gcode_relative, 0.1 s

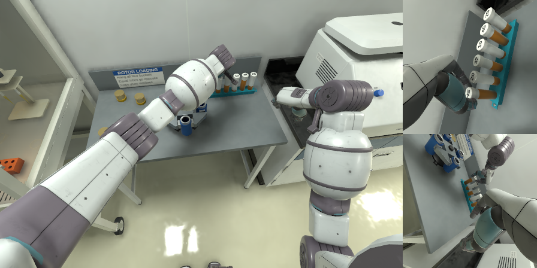R 591 -362 966, 27 -33 -90, 77 63 0, 40, tips 22 17 153, 22 99 154, 9 54 93. L 907 -104 880, 26 42 -87, -85 53 0, 15, tips 21 -32 153, 23 -81 155, 9 -54 80. Base. Camera 143 -5 1500, 56 -4 -83, -6 -100 0

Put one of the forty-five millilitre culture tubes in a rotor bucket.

T1 G91 G1 X0.0 Y0.0 Z0.0 A0.0 B0.0 C0.0 S40.1
T2 G91 G1 X-1.0 Y1.0 Z18.5 A0.0 B0.0 C0.0 S0.0
